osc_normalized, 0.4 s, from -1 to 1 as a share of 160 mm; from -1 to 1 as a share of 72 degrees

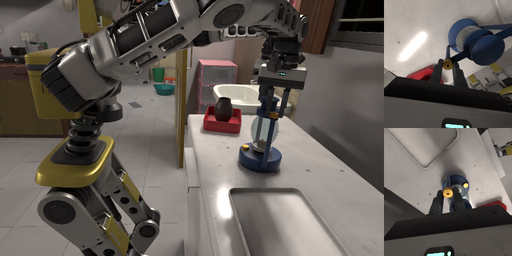R 508 -83 206, 0 0 -100, -90 44 0, 23. L 533 71 206, 0 0 -100, -79 -61 0, 24. Base. Camera 239 -681 412, 7 92 -40, 100 -6 5

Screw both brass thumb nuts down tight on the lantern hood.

[-0.002, -0.001, 0.000, 0.003, -0.003, 0.249, 0.38, 0.002, -0.002, 0.000, -0.001, 0.000, 0.250, 0.39, 0.000, 0.000, 0.000]
